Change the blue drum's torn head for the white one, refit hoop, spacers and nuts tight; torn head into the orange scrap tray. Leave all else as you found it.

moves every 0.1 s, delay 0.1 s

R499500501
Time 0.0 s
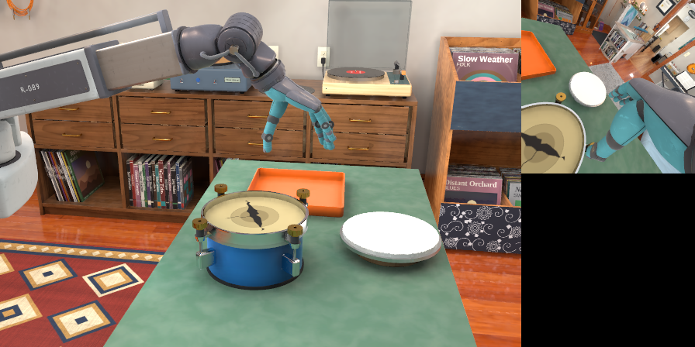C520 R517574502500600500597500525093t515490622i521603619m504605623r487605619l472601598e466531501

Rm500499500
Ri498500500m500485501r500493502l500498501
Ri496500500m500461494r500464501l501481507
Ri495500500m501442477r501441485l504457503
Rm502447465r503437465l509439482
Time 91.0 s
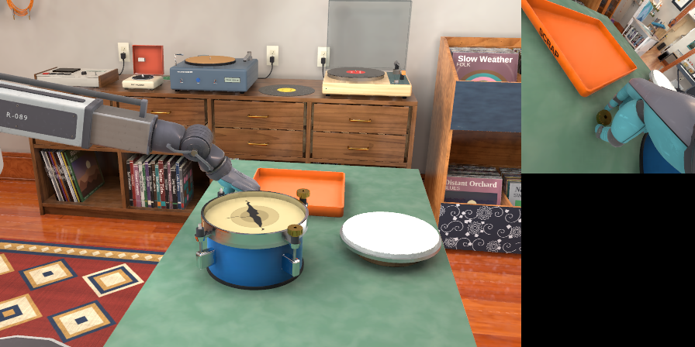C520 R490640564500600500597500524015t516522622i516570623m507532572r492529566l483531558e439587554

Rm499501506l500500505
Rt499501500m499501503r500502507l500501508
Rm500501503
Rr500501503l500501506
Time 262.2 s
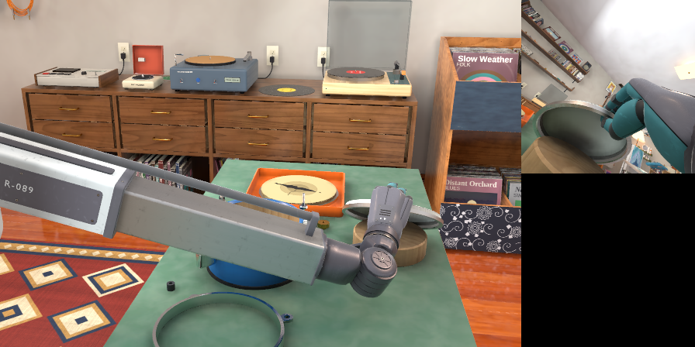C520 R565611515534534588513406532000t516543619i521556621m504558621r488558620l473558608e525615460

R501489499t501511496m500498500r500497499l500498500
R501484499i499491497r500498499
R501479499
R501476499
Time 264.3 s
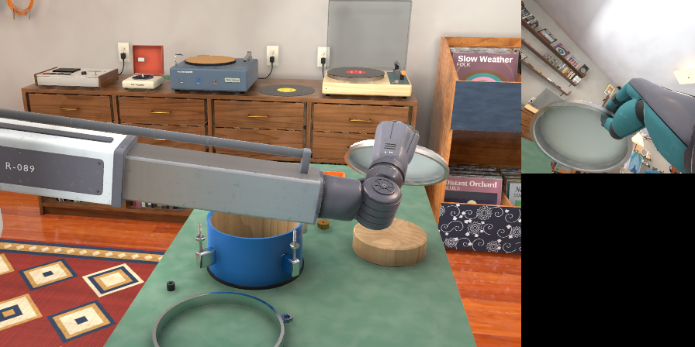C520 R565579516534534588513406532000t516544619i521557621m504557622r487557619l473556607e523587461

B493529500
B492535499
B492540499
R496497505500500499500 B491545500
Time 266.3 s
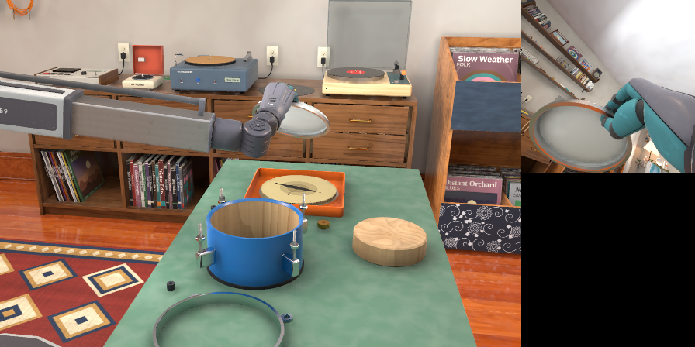C520 R513579611534534588513406532000t516544619i521557621m504557622r488557620l473556607e471586557

B494522500
B496515500
B498508500
hold
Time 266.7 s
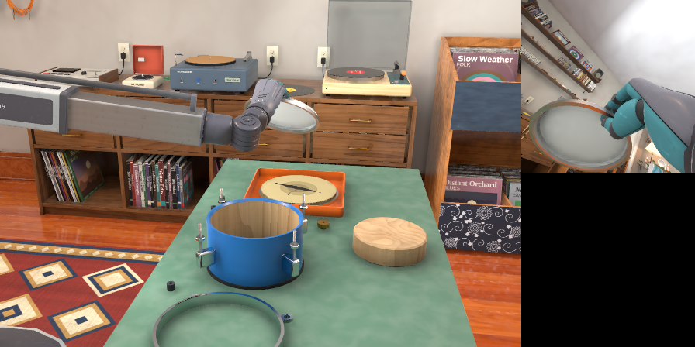C520 R508579620534534588512406532000t516544619i521557621m504557622r488557620l473556607e466586566

hold
hold
hold
R500497498500501500500
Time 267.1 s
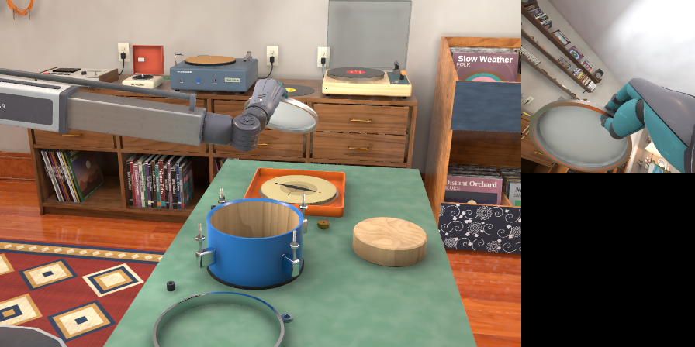C520 R508579621534534588513406532000t516544619i521557621m504557622r488557620l473556607e466586567

R499493495500502500500t502514493i500492498
R498490491500503500500
R497489487500504500500
R496488481500506500500
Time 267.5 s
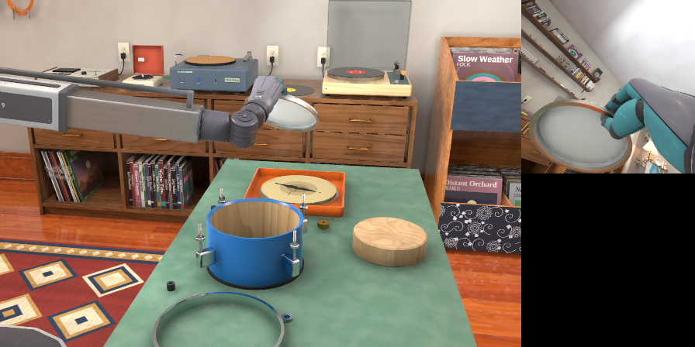C520 R508576619536534587513406531000t516544619i521558622m504557622r488557620l473556607e464584565

R495487477501507500500
R494486472501508500500
R494486468500510500500
R493487462500512500500
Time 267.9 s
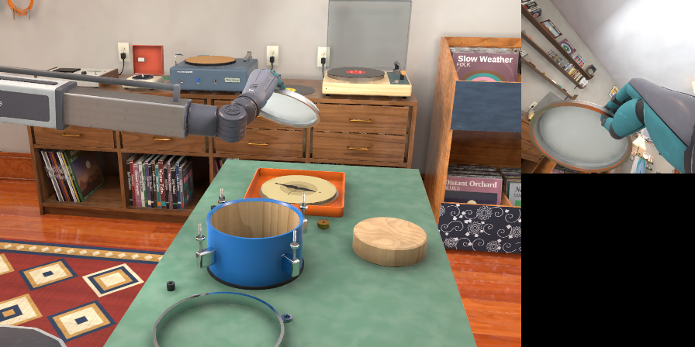C520 R506570609545534583517406530000t516544619i521557622m504557622r488557620l473556607e457578559

R492487459500513500500
R491488456500514500500
R491490455500515500500
R491493455500516500500
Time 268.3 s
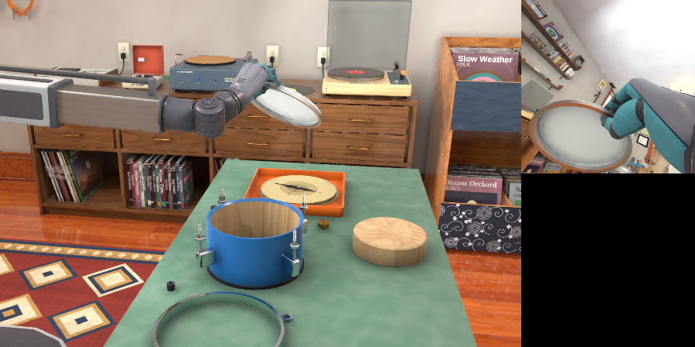C520 R503564591559534573522406526000t516544619i521557622m504557622r488557620l473556607e445573548

R491495455500517499500
R491496454500517499500
R491497454500516500500
R491500454500516500500
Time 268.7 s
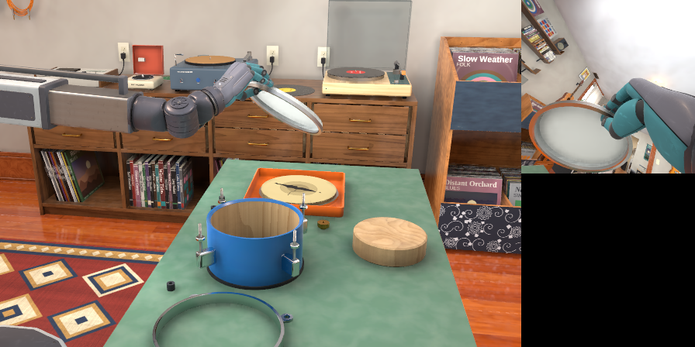C520 R500561571575534556527406520000t516544619i521557622m504557622r488557620l473556607e432570539

R491501455500517500500
R492503455500517500500
R492505455500516500500
R492507455500516500500
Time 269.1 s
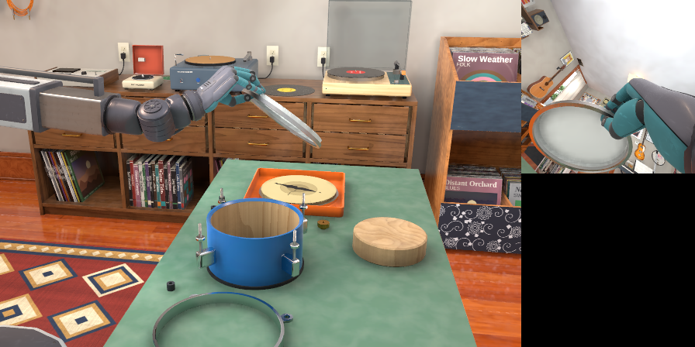C520 R496561550587534537531406513000t516544619i521557622m504557622r488557620l473556607e421570532

R492509455500516500500
R493512458499514500500
R494513460499513500500
R495513465500511500500
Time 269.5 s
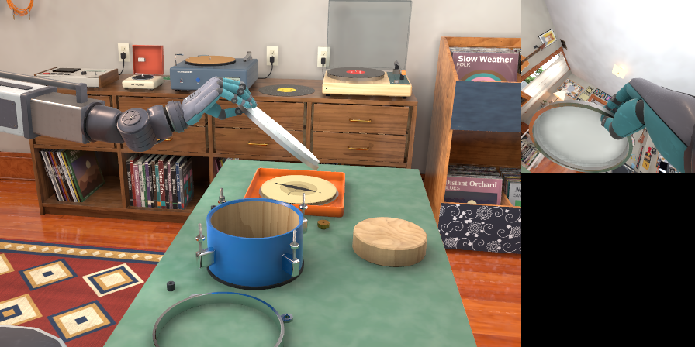C520 R493564530592534517534406506000t516544619i521557622m504557622r488557620l473556607e414573525

R495514469500510500500
R496515475500508500500
R497515479500507500500
R498514485500505500500
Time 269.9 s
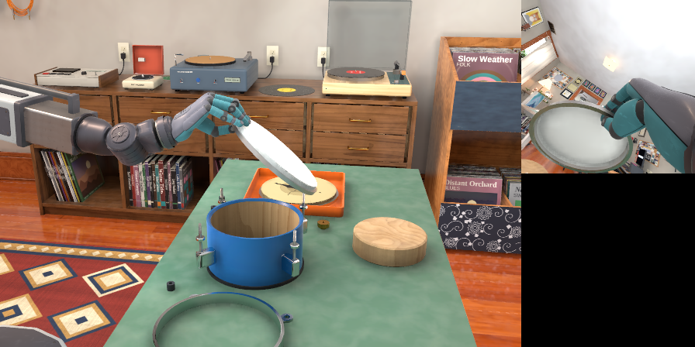C520 R491569516594534503534406501000t516544619i521557622m504557622r488557620l473556607e411577520

R499513491500504500500
R499508496
R500503499
hold
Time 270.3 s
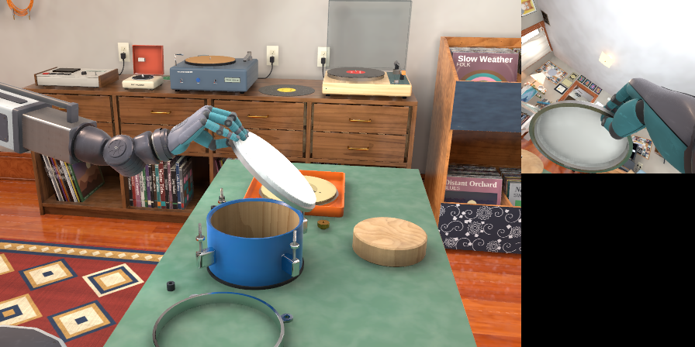C520 R490574511594534498534406499000t516544619i521557622m504557622r488557620l473556607e410581519

hold
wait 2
R500501501
R499501501
hold
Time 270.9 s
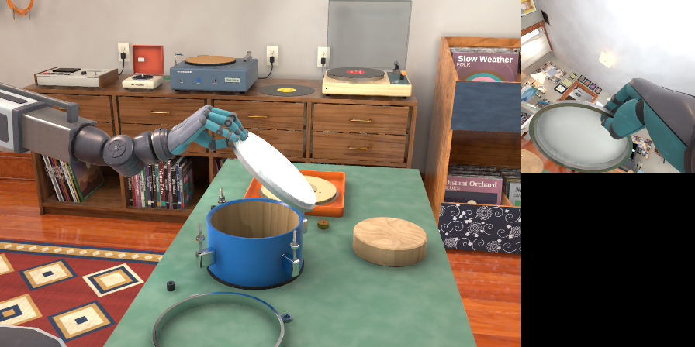C520 R490574511594534498534406499000t516544619i521557622m504557622r488557620l473556607e410581519

hold
hold
R500507501t502511495i499494499m500499500r500499500
R500514502t502509496i500495499
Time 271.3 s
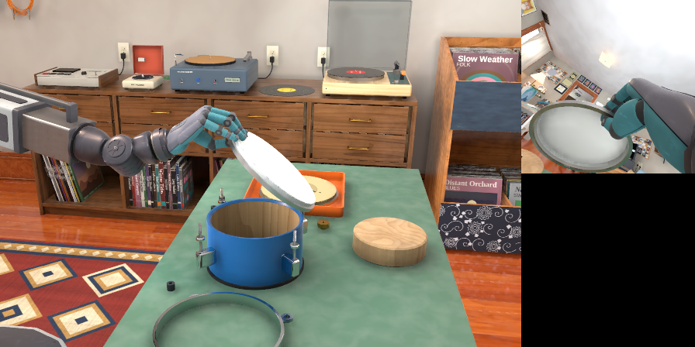C520 R490574511594534498534406499000t516544619i521557622m504557622r488557620l473556607e410581519

R500521502t501507497m499500500
R499526502t501506498i500496499
R497528503499500500500i499495499
R494529503t501505498m501500500
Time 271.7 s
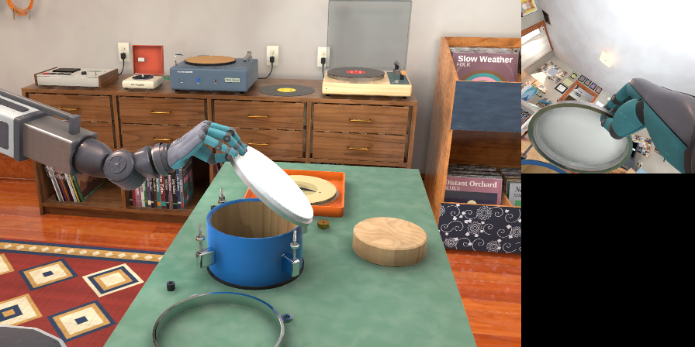C520 R489583512594534498534406499000t516543619i521557622m503557622r488557620l473556607e410587520

R490527502
R486525500
R484525500i500496499
R484525500t500505498
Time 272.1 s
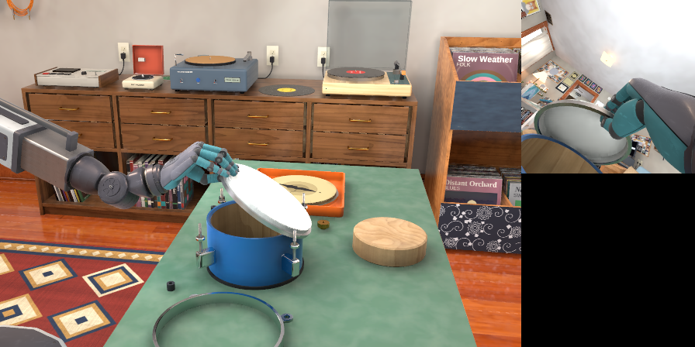C520 R484594513594533498533406500000t516542620i521557622m504557622r488557620l473556607e406597520

R486524500i500497499
R487523501
R490519501r500499500
R493514501t500505498i500497499
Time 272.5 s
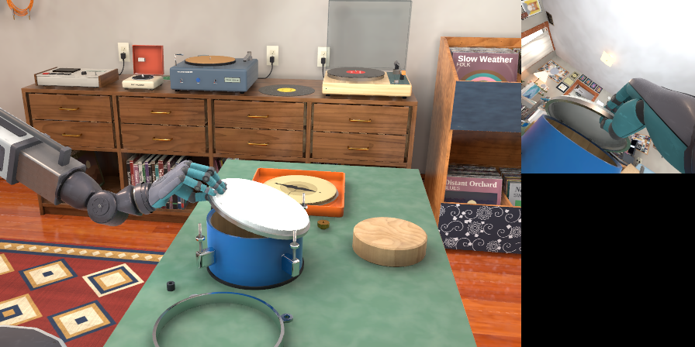C520 R478604513594533498533406500004t516540620i521558622m504558623r488558620l473556607e401605521

R493509500t500503499i500499500m500499500r500499500
R492505500t500501500i500501500m500500499r500500499l500501500
R494501501t501502499m500501500r500500499
R496498501i500499500m500499500
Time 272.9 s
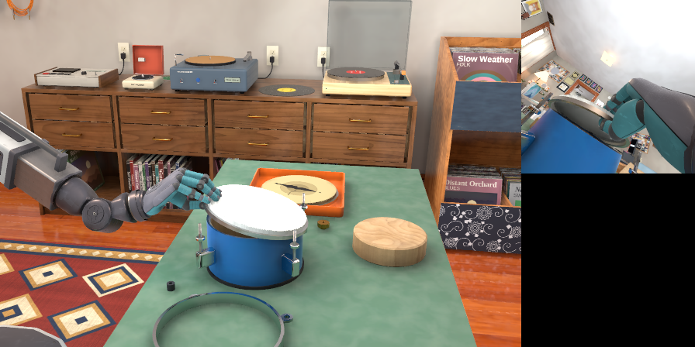C520 R475607513594533498533406500009t515536622i521559622m504560623r487560621l473556607e398608521

R496498500i500499500m500499500r500499500l500501500
R496499500t500502498i499500500m500501499r500501500l500502500
R494499501t500499499i500505501m500505499r501505500l500508501
R492499501t500501498i500502500m500502499r501503499l500505500
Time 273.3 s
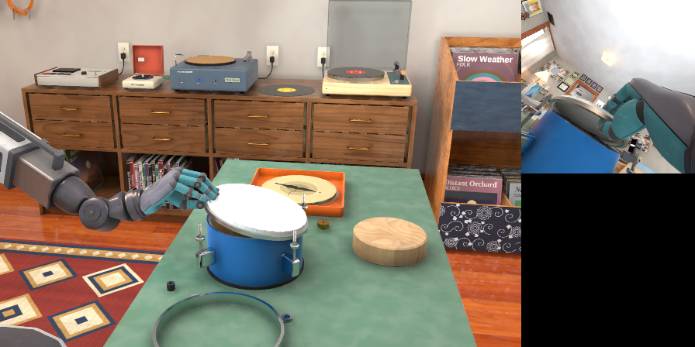C520 R474606513594534498534406500012t516534621i521561622m504561623r487561621l473558608e396607521

R491502500t500498499i500505501m500504500r501506499l500506500
R493505500t500494500i500507500m500505500r500507499l501506500
R496509500t499489500i500510499m500508500r499508500l500511500
R498513500t499490501i500505500m500505501r499505500
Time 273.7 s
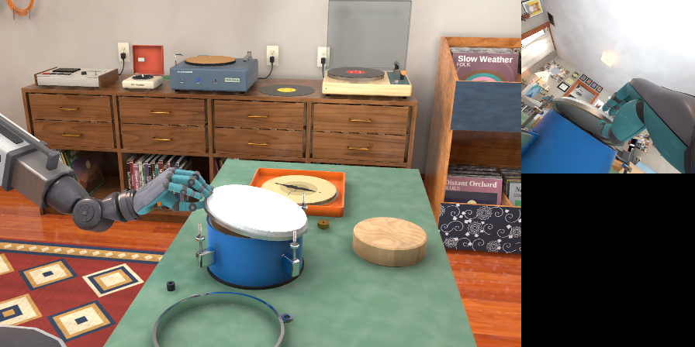C520 R471607513594534498534406500023t516530621i521568623m504567623r488568620l473566608e393608521

R499516500t500495500m500503500
R500517500t500500501i500499500
R499517500
R497515500
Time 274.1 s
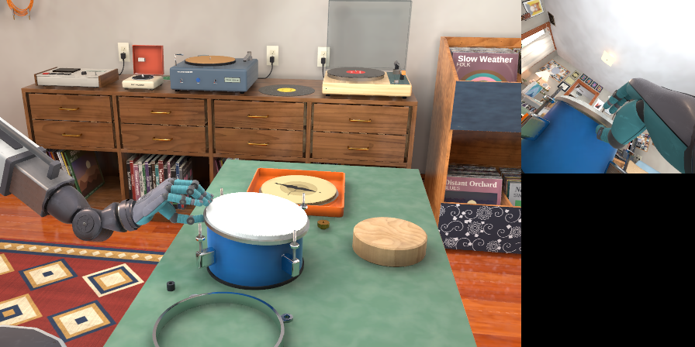C520 R470613513594534498534406500033t515523622i521571623m504571623r487572620l473573608e393612521

R491509501
R485505501
R489502501
R496501500
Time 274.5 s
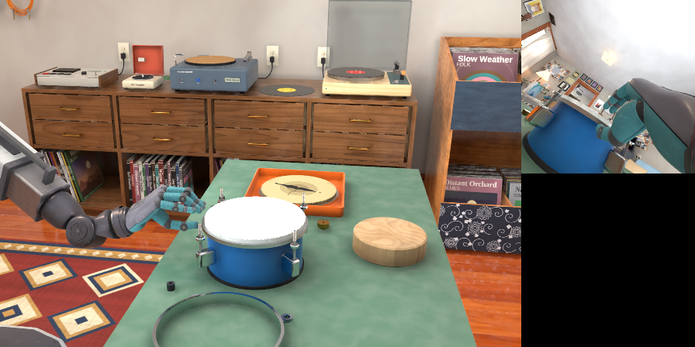C520 R465617513594534498534406500033t515524622i521571623m504571623r487572620l473573608e390616521

hold
hold
R496494500500500501500t500502500i500498500m500499500r500497500
R490485499500500502500t500505500i500495500m500496500r500494500l500497500
R483478490501500507500t500505500
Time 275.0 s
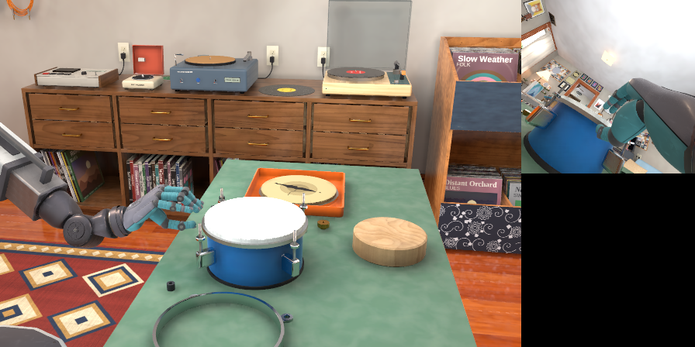C520 R465615513594534498534406500032t515524622i521571623m504571623r487571620l473573608e388614521

R481477477501501513500t500505500i500495500m500496500r500495500l500496500
R485487460501501520500t500504500i500496500m500496500l500496500
R492501447502501525500t500501500i500499500m499500500l500496500
R498512440502502527500t500506498i500496499m500499500
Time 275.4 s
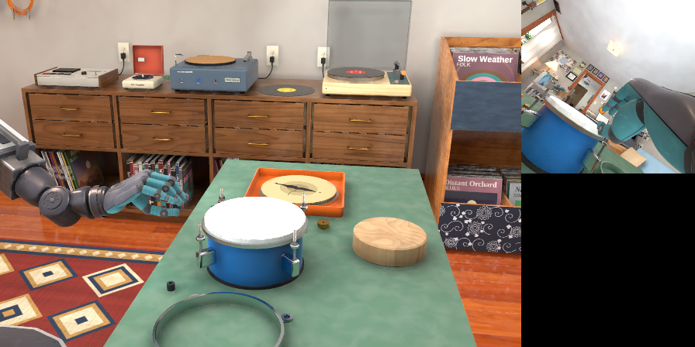C520 R457608504586551498551414499021t515530622i521565623m504566623r487565620l473569608e380599515

R502519440501502529500t500501500i500499500m500498500l500499500
R505524441501502530500t500503499i500498500m500499500l500499500
R505527443501502529500t500505499i500497500m500499500
R505529448501502526500t500499500i500501500m500501500
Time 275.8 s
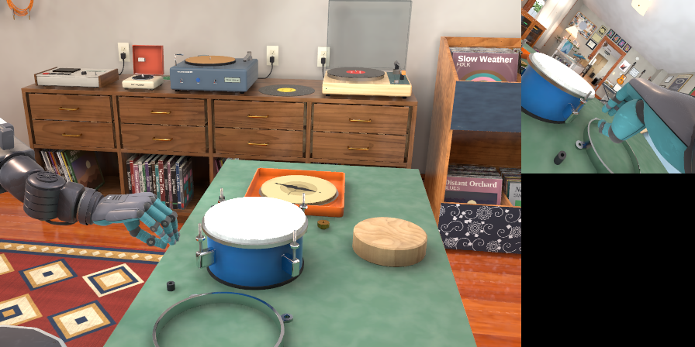C520 R457615478558581498581442495016t515533621i521563623m504565623r487564620l473566608e386587493

R504530456501502522500t500498501m500499500
R503527470500502516500
R503522483500501510500
R502513493500500505500
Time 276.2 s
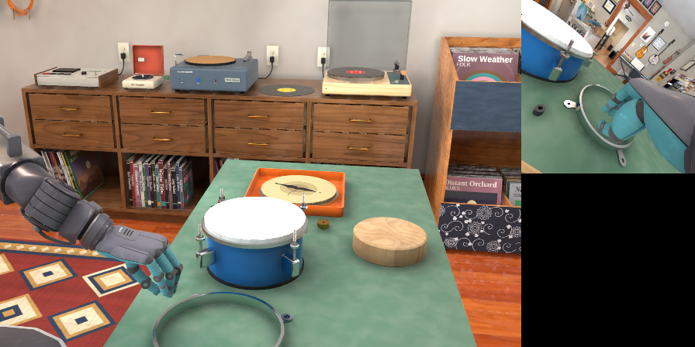C520 R457627459530595498595470492017t515532622i521563623m504564623r487564620l473566608e398585475

hold
hold
hold
R499506501
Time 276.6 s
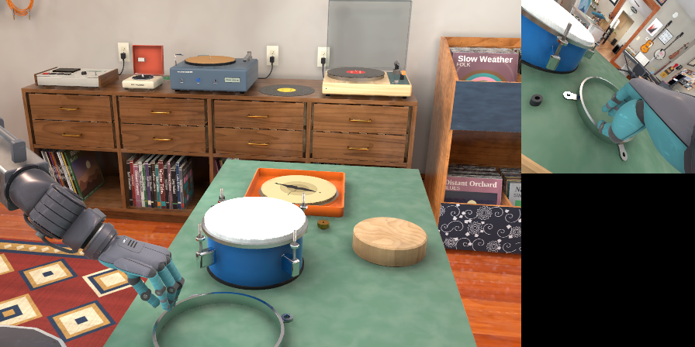C520 R458630457526597498596474492017t515532622i521563623m504564623r487564620l473566608e400587473

R498512500499501500500
R498517500
R499519500
R499517500
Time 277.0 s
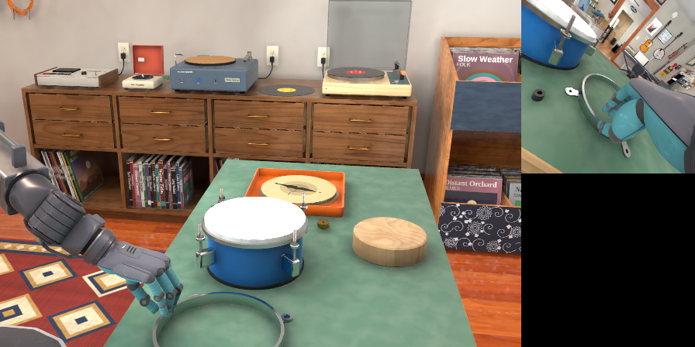C520 R457634457526597497596474491017t515532622i521563623m504564623r487564620l473566608e399590474

R500512500
R500507501
hold
hold
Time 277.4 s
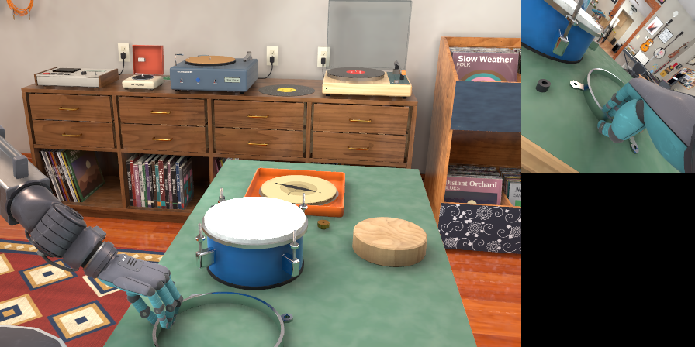C520 R457639456526597497596474491017t515532622i521563623m504564623r487564620l473566608e399594474

Rt500502500i500498500m500499500r500497500l500498500
Rt500505500i500495499m500496500r500494500l500495500
Rt500505500l500495500
Rt500505500i500496499m500496500r500494500l500494500
Rt500504500i500503501m500496500r500494500l500494499
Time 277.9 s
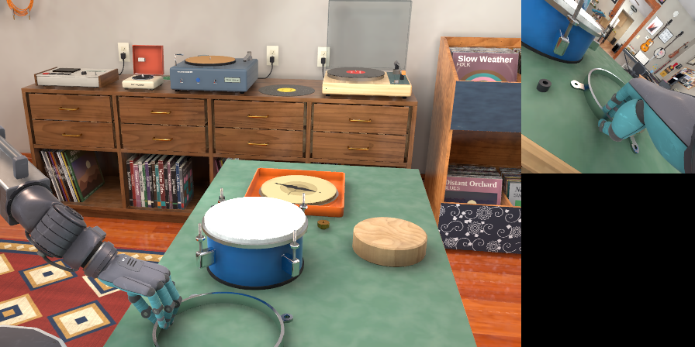C520 R457639457526597497596474492010t515535622i521560622m504561623r487559620l473562608e399594474

Rt500504500i500504501m500496500r500494500l500494499
Rt500499500m500496500r500495500l500495499
Rm500496500l500499500
R501502500m500496500r500499499
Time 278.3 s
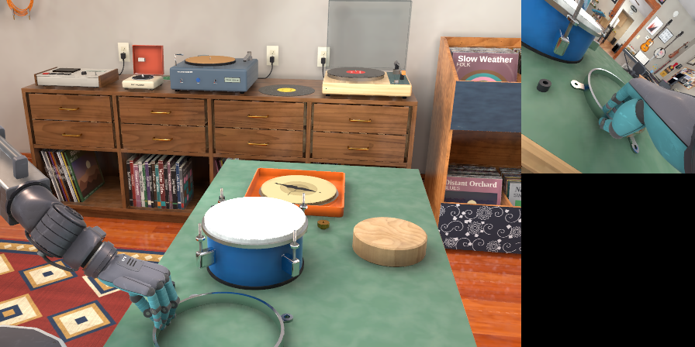C520 R456639457526597497596474492007t515538623i521563623m504556623r487553620l473555607e399594474

Rt500502499i500499500m500499500r500501499
Rt503526488i500486496m500495497l500501500
Rt508545469i499473490m501488493r501499499
Rt512551452i499466483m501482489r502492496
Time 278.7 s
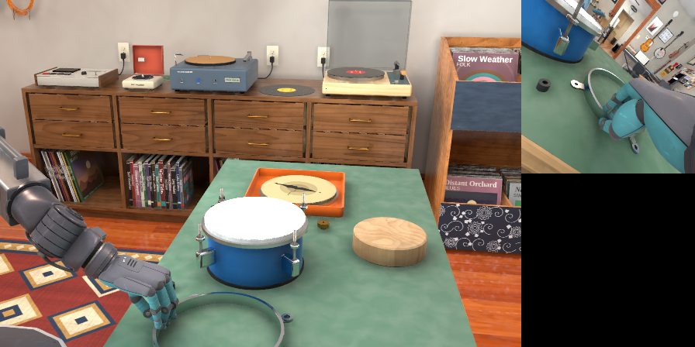C520 R457640457526597497596474492003t516539621i521561622m504554623r487554619l473555607e399595474

Rt511548455m501481488r502489495
Rt509546456i499466483m501480487l500499500
R500500500t508546457m500479487
Rm501480488r501491496
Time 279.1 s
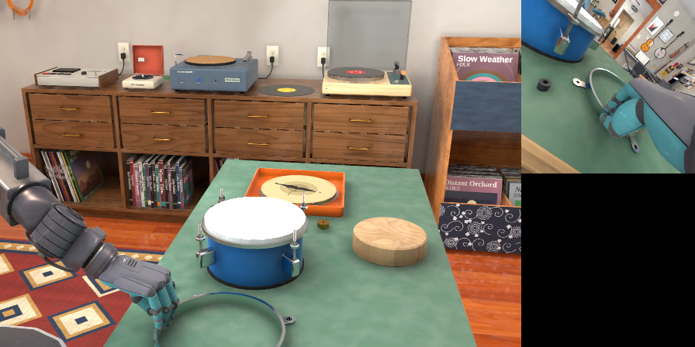C520 R457640457526597497596474492000t518544620i520559622m505554622r488553619l473556607e399595474

Rt508545458i499465482
hold
hold
R500498501499501498500t506545458r501495498
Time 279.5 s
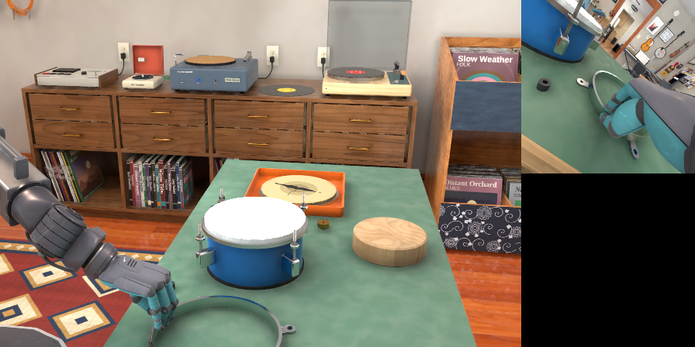C520 R457640456525597498596475492000t519544619i520560622m504553622r488550618l473555607e399594474

R500496501498501496500
R499496501498500494500
R499495500497500493500
R499492500497500492500
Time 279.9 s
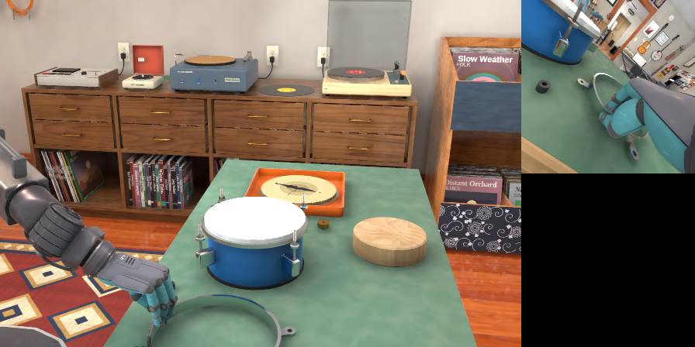C520 R457638457530595496595470492000t520545619i520560622m504552622r489549618l473555607e397595475

R499490501497500493500t504545459i499463481
R499489501498500494500
R499489500t502544460r500496498
R500491500
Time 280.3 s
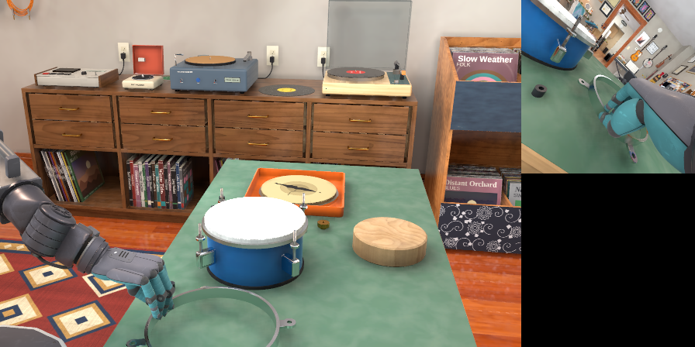C520 R456634457538592493592462493000t521545619i520560622m504552621r489549618l473555607e394594476

R501495501499500499500
R501498501
Rt502544461r500497499
R500500500499500498500
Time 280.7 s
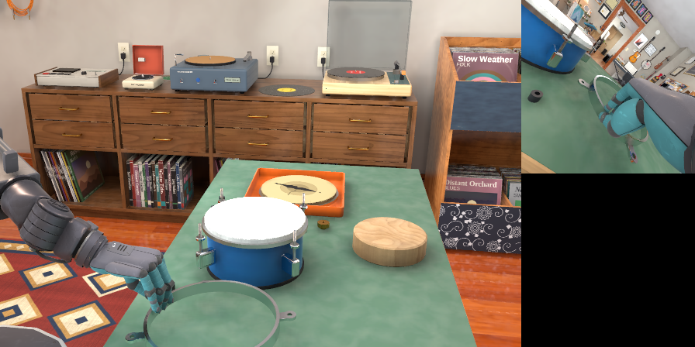C520 R456632457539592493592461493000t521545619i520560622m504552621r488548617l473555607e394592476

hold
Rt501544461i499463480r500501500
hold
R500497501
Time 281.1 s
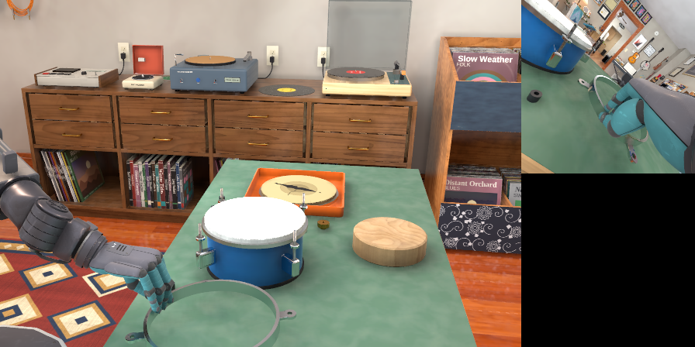C520 R456632456540591492591460493000t521545619i520560622m504552622r488549618l473555607e393593476

R500491501499499499500t500544462m502482488r501496498
R500486501i498463481r501493497
R500484501499499499500
R501480502500498499500
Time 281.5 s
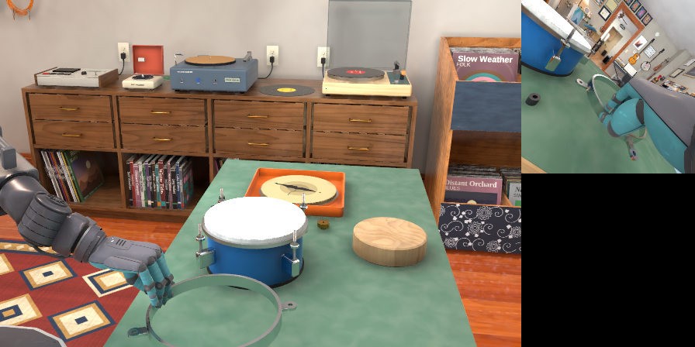C520 R456628457540592492591460494000t520545619i520560622m504552622r488550618l473555607e393590476

R501476502500497499500r500497499
R501471503499497499500
R502466506499496499500r500498499
R503461510499495499500r501500500
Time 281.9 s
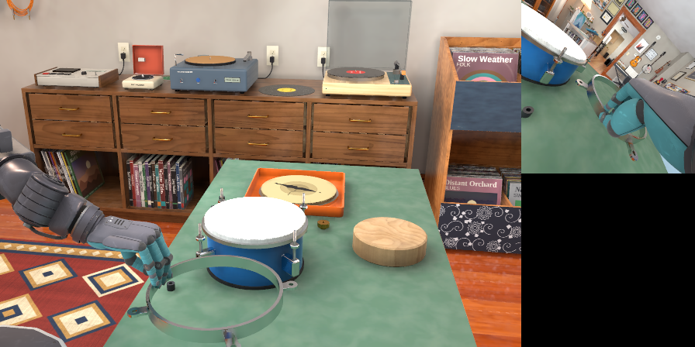C520 R456618457540592494592460497000t520545619i521561622m504552622r488550618l473555607e393581476

R504458515499495498500
R505459521499494498500m502481487r501498499
R507463528499494499500r500496498
R509470535499494499500
